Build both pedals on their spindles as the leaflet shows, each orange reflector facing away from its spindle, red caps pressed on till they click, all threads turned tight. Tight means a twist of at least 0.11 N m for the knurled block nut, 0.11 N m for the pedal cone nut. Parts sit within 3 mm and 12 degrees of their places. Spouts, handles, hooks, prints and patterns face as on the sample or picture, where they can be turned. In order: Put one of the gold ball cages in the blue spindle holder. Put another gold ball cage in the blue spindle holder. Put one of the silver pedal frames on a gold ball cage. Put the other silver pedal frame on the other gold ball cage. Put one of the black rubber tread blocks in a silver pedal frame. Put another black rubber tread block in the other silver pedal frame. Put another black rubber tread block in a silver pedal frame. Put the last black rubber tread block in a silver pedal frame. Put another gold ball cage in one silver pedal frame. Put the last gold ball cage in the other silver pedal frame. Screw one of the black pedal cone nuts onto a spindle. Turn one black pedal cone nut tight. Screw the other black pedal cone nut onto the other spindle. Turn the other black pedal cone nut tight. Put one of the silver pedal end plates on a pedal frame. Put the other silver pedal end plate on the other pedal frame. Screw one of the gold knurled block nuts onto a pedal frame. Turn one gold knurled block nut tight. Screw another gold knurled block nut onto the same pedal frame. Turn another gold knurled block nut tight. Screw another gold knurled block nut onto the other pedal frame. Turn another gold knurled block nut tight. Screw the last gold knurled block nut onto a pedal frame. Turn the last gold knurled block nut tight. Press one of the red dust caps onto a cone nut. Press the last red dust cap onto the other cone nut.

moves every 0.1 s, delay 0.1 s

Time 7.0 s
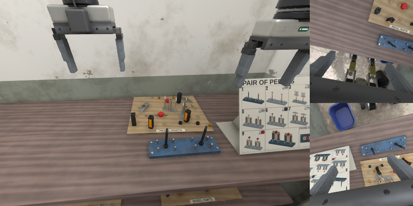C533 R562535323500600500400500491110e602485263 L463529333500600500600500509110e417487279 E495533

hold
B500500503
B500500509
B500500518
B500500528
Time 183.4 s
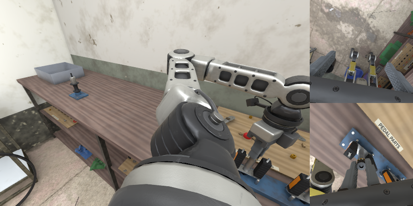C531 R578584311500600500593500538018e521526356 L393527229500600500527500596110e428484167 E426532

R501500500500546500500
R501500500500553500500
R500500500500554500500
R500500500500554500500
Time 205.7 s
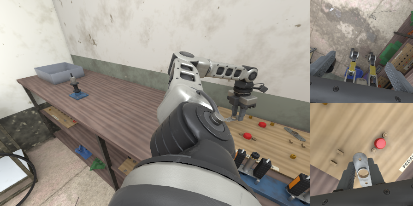C531 R599593367514599494517492402029e523527356 L393527229500600500527500596110e428484167 E426532

R486484452501517504500
R486484452501517503500
R486483453501517503500
R486483453502517503500
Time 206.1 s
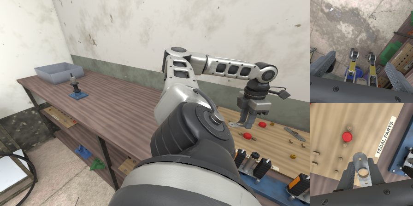C531 R593585346508600494492495400029e517524356 L393527229500600500527500596110e428484167 E426532

R487484452502517503500
R487485453502517503500
R487487455502516503500
R488489458502515502500
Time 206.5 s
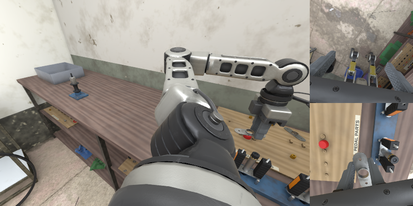C531 R587578326503600497467498406029e518524356 L394527229500600500527500596110e428484167 E426532

R490492462502514501500
R492499469501511501500
R494504478501508501500
R496504489500504501500
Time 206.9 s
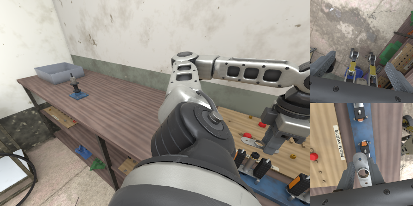C531 R583576311501600500450500414029e525527355 L394527229500600500527500596110e428484167 E426532

hold
hold
hold
R501508499500501500500
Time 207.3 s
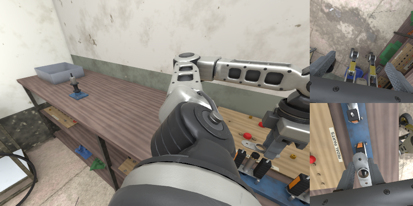C531 R582577309500600500448500415029e527528355 L394527229500600500527500596110e428484167 E426532

R500516499500502500500
R500515499
R500510500
R500507500
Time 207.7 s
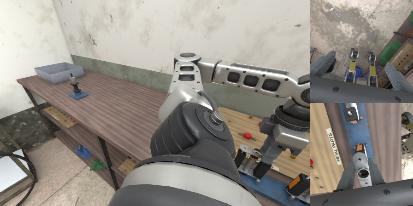C531 R582582309500600500446500416029e527528355 L393527229500600500527500596110e428484167 E426532

R500506500
R500504500
hold
hold
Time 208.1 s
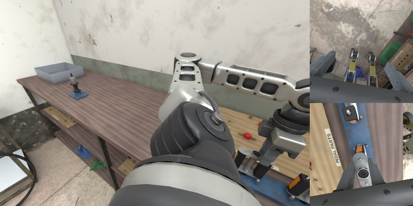C531 R582585309500600500446500416029e527528355 L393527229500600500527500596110e428484167 E426532

hold
R500503500
R500506500
R499504501
R498502501
R500502500
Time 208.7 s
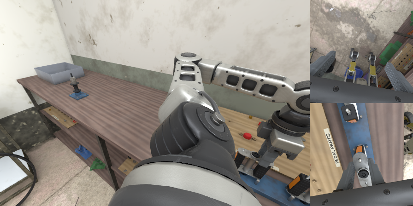C531 R582586309500600500446500416029e526528355 L394527229500600500527500596110e428484167 E426532

R503501498
R502501498
R500501500
hold
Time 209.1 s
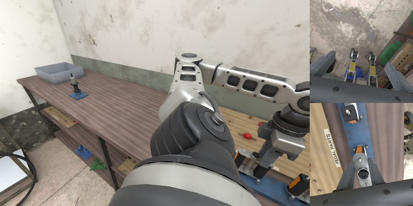C531 R582586309500600500446500416029e527528355 L394527229500600500527500596110e428484167 E426532

hold
hold
R500501500500500500510
R500501500500500500509
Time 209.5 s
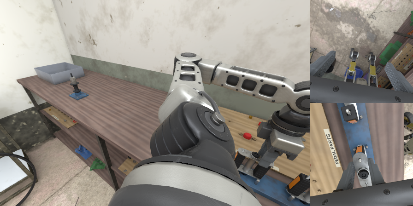C531 R582586309500600500446500416029e527528355 L394527229500600500527500596110e428484167 E426532

hold
hold
R500500500
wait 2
R500491500
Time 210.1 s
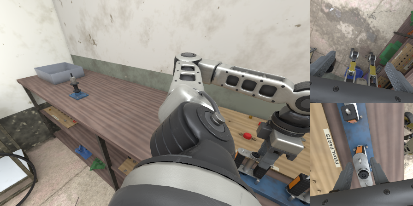C531 R582586309500600500446500416038e527528355 L393527229500600500527500596110e428484167 E426532

R500483500
R500484500
R500488500
R500493500
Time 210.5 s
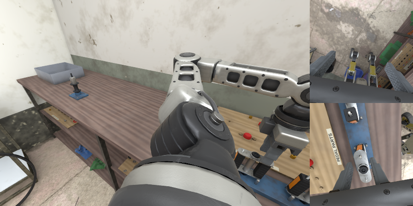C531 R582581309500600500446500416038e526528355 L393527229500600500527500596110e428484167 E426532

hold
hold
B500500499
B500500493
B500500483
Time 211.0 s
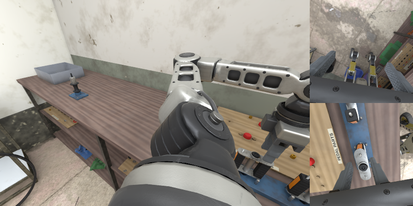C531 R582579309500600500446500416038e527528355 L394527229500600500527500596110e428484167 E426532

B500500470
R501500499 L500500501 B500500458
B500500448
R501500500500501500500 B500500440
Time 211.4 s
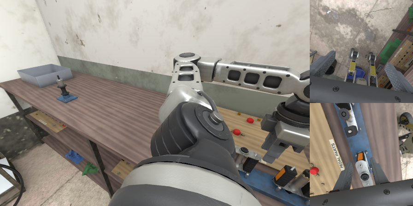C532 R583581306500600500445500416038e529530353 L394529229500600500528500596110e428486166 E426532

L500500501 B500500433
B500500428
B500500426
B500500426
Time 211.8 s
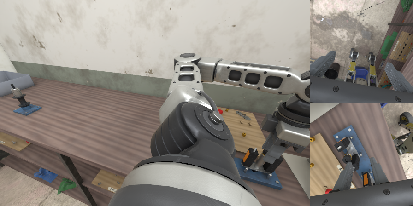C532 R584579307500600500443500418038e530528355 L393527234500600500530500595110e425484171 E426532

B500500428
B500500432
B500500438
B500500446
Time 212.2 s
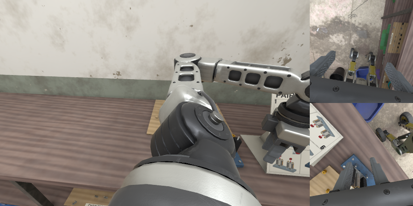C532 R587581308500600500444500417038e533530355 L396529233500600500529500596110e429486170 E426532

B500500456
L500500499 B500500467
R499500500 B500500479
L500500499 B500500491
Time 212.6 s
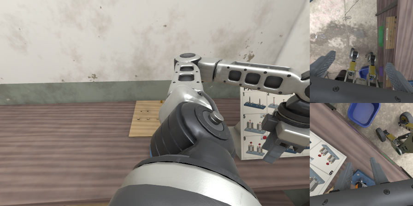C532 R584582305500600500444500417038e530531352 L394530229500600500528500596110e427487167 E426532

R499500500500499500500 L500500499
hold
hold
L500500500
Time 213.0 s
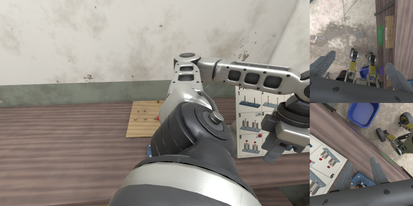C532 R582582306500600500446500416038e527531353 L394529227500600500527500596110e428487165 E426532

hold
hold
R490491504500495500500
R479483510499489499500
R471487514499485498500
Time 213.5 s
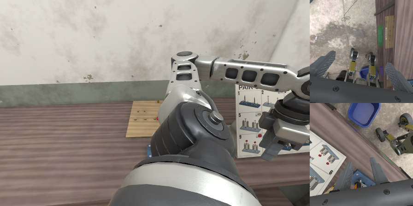C532 R579579308500600500451500413038e524530353 L393529227500600500527500596110e428487165 E426532

R468495517499483498500
R467500520499482499500
R468502522500482499500
R470504525500482499500
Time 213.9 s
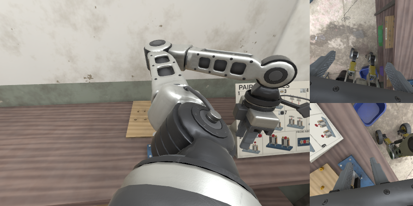C532 R563578317504600499479500402038e497520351 L393530227500600500527500596110e428487165 E426532

R472505527500481498500
R474505530500481498500
R477505532500482499500
R480506534500482499500
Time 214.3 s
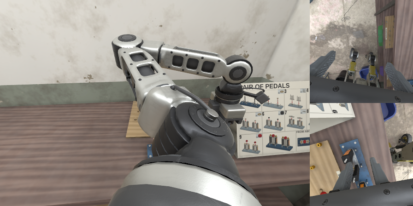C532 R553580328506600500504500400038e481518345 L393530227500600500527500596110e428487165 E426532

R483506536501482498500
R487505538501482498500
R490505539501482499500
R494506540501482499500
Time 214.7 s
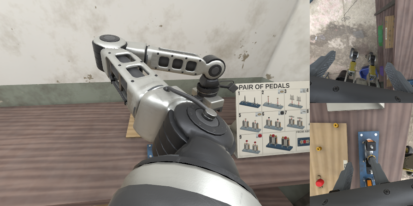C532 R546582344509600502532500405038e470518338 L394530227500600500527500596110e428487165 E426532

R497506540501482498500
R499505540501481498500
R500505540501481499500e508505507
R502505540502482499500
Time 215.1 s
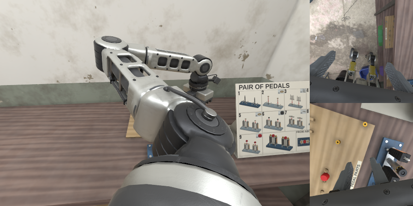C532 R544585362510599506557499418038e470518338 L393530227500600500527500596110e428487165 E426532

R504506540502482499500
R505505540502482499500
R506505540502482499500
R506505539502482499500
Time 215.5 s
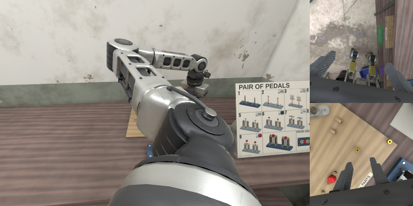C532 R546587382509599511580500440038e478520344 L394529227500600500527500596110e428487165 E426532

R506506539502482499500
R506506540502482499500
R506506540502482499500
R506506539503481499500
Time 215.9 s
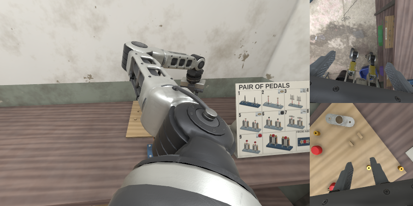C532 R549590400506599515593500465038e489523349 L394529227500600500527500596110e428487165 E426532

R505507539503481500500
R504509540502482500500
R503512540502482500500
R502517537502483500500
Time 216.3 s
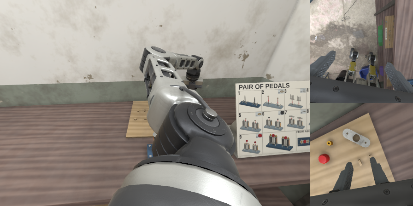C532 R551593416502598519599500489038e499526352 L394529227500600500527500596110e428487165 E426532

R500521532502486500500
R500522522502491500500
R500520512502495500500
R500512505
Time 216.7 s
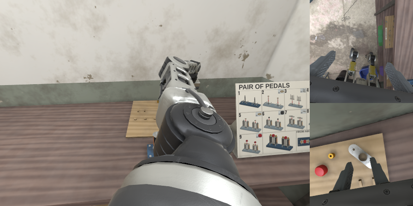C532 R551603428498598521600500508038e518536354 L393529227500600500527500596110e428487165 E426532

R500504501
hold
hold
R501510500
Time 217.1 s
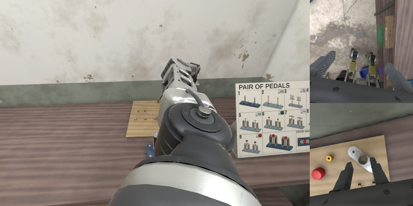C532 R551604428498598522600500509038e518536354 L393529227500600500527500596110e428487165 E426532

R502519500
R503518501
R502512501
R500506500
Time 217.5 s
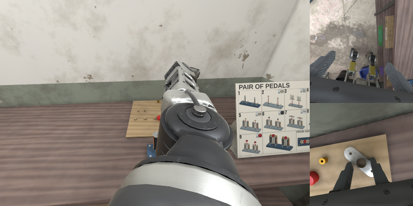C532 R551611428498598522600500509038e521539354 L394529227500600500527500596110e428487165 E426532

hold
hold
R500500500500499500479
hold
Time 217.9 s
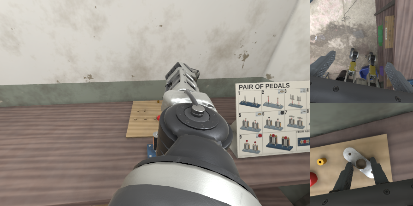C532 R551612428498598522600500509038e522539354 L394529227500600500527500596110e428487165 E426532

hold
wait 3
R499489496500503500500
R499477493500505500500
R499473489500508500500
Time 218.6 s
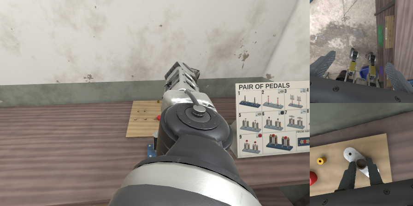C532 R551609427498598522600500506025e517536354 L394529227500600500527500596110e428487165 E426532

R499477479500516500500
R498479471500522499500
R497480464499525499500
R497483459499528500500
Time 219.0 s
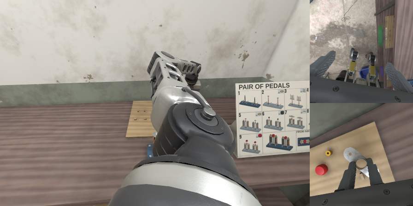C532 R550598417504597522598500481025e499527352 L393529227500600500527500596110e428487165 E426532

R496486458499531500500e460491488
R495487457499531500500e463494487
R494488456499531500500e466496486
R494488456499531500500
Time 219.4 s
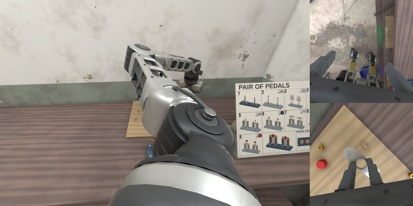C532 R548591399513597518579501439025e482523346 L393529227500600500527500596110e428487165 E426532

R495488456499530500500
R495488456498530500500
R495489456498531500500
R496488456499531500500
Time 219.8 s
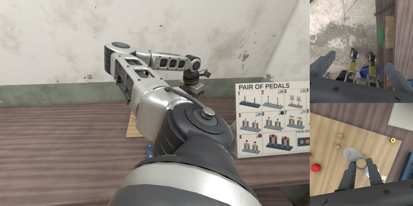C532 R546586382519597512549501413025e473522341 L394530227500600500527500596110e428487165 E426532

R497488455499531500500
R498488455499531500500
R499489455498531500500
R500490455498531500500
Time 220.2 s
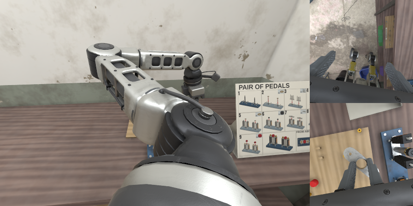C532 R545580362522598502504501400025e465522336 L394530227500600500527500596110e428487165 E426532

R502491457499530500500
R503493459499528500500
R503499466499523500500
R502505477499517500500
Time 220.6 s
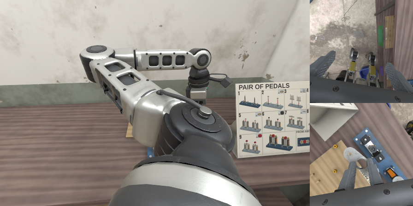C532 R545576343520598492459501409025e463524334 L394530227500600500527500596110e428487165 E426532

R502506488499509500500
R501502496
R500500499
hold
